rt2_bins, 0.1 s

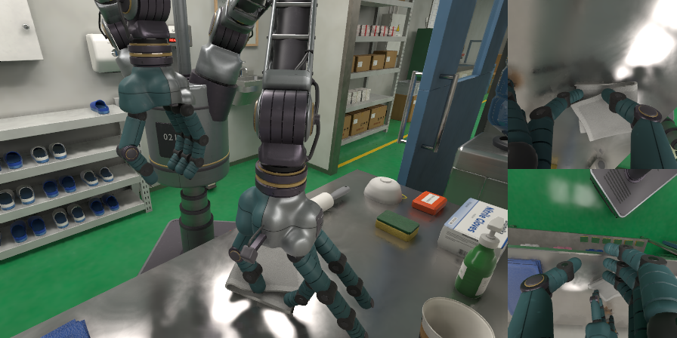R 589 124 205, 0 0 -100, -77 64 0, 49, tips 0 -40 232, 37 38 234, 0 37 234, -37 37 234. L 769 389 36, -1 0 -100, -39 -92 1, 41, tips 0 36 232, 37 -165 206, 0 -33 234, -37 -165 206. Camera 1198 378 493, -91 -7 -42, -8 100 1

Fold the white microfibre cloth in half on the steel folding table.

0 128 128 128 128 128 128 192 128 128 128 128 128 128 128 128 128 128 128 128 128 128 128 128 128 128 220 128 124 127 128 132 131 128 134 126 128 132 131
